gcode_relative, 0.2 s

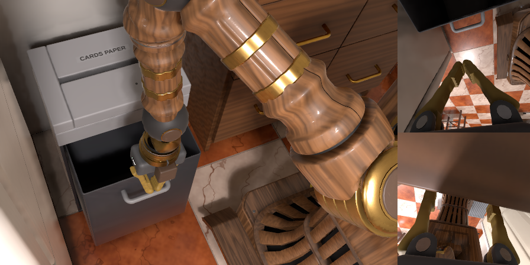R 430 13 794, 0 0 -100, 0 -100 0, 100. L 261 404 516, -7 9 -99, -1 -100 -9, 0. Camera -54 561 1340, 40 -30 -86, -41 -90 12

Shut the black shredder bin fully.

T2 G91 G1 X-4.4 Y-5.3 Z-44.9 A0.6 B0.2 C-0.4 S0.3
